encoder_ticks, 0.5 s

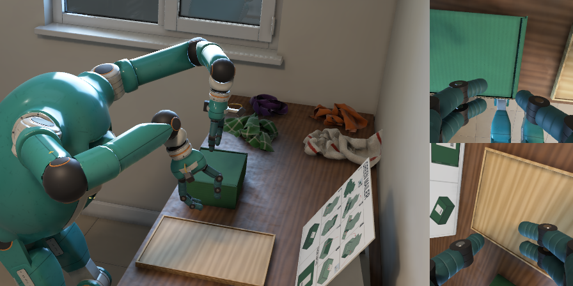R joints 98 80 -57 123 -97 77 49, 510 -180 1015, 45 18 -88, -82 -31 -48, 36, tips 0 -27 145, 12 26 146, -12 27 146. L joints 117 66 -74 107 -70 95 -18, 451 147 1020, -5 -1 -100, 7 -100 0, 29, tips 0 24 146, 12 -22 147, -12 -23 146. Torso joints 423. Base. Camera 777 -1507 1787, -17 89 -41, 97 22 7
3165,2953,1399,3452,944,2923,2602,36,0,-27,145,12,26,146,-12,27,146,3380,2796,1212,3263,1254,3129,1847,29,0,24,146,12,-22,147,-12,-23,146,423,0,0,2048

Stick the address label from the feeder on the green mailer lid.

3091,3014,1402,3306,947,2859,2462,35,0,-27,145,12,25,146,-12,26,146,3350,2838,1212,3241,1236,3133,1776,30,0,24,146,12,-23,147,-12,-23,146,423,0,0,2048
